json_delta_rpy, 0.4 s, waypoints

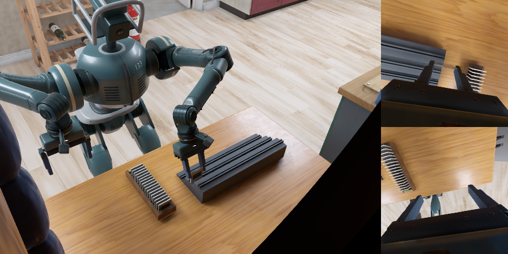R 394 -326 1005, 0 0 -100, 0 -100 0, 110. L 558 28 898, 34 0 -94, 1 -100 0, 49. Base. Camera 1162 -457 1772, -60 45 -66, 58 82 3

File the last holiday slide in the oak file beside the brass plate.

{"right": {"position": {"x": -0.2, "y": 0.6, "z": 0.3}}, "left": {"position": {"x": -96.3, "y": -64.0, "z": -7.5}, "rotation": {"roll": -0.1, "pitch": -0.1, "yaw": -0.1}, "grip": 0.40}, "base": {"forward": -0.2, "left": 0.2, "turn_left": 0.0}}
